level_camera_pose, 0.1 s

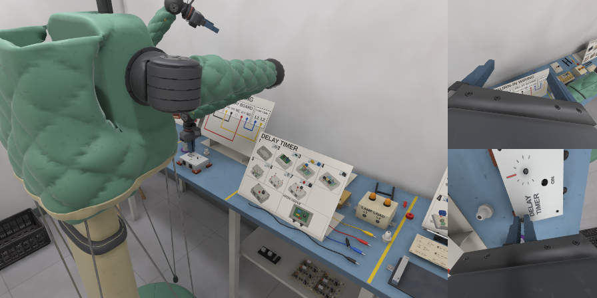R -182 786 1393, 1 100 0, -71 1 -70, 8. L -52 184 1527, 83 51 25, 23 9 -97, 110. Base. Camera 840, 0 49 87, 100 1 0
R455696598501600500429501430008 L487546632583551525523509403110 B500500500

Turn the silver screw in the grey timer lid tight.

R455697598501600500429501430000
